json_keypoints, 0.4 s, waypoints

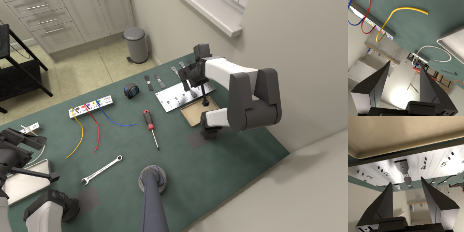R 297 -358 43, 59 -2 -81, 0 100 -2, 71. L 281 306 119, 84 -7 -54, -16 92 -36, 75. Camera -102 -33 629, 44 -24 -87, -49 -87 0
{"right": {"points": [226.4, -356.0, 139.8, 296.5, -403.8, 43.5, 296.8, -312.6, 41.6]}, "left": {"points": [180.3, 314.0, 183.4, 273.8, 349.4, 101.8, 288.7, 262.2, 136.3]}}

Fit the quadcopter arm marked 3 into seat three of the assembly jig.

{"right": {"points": [217.8, -354.1, 204.6, 290.3, -404.3, 110.4, 290.7, -309.3, 108.0]}}
